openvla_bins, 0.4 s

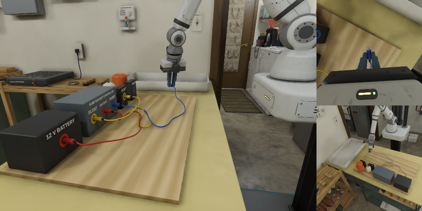R 63 -106 954, -6 83 55, 95 -13 29, 13. Base. Camera 308, -2 -94 -33

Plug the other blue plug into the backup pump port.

79 129 130 126 44 98 0 128 128 128
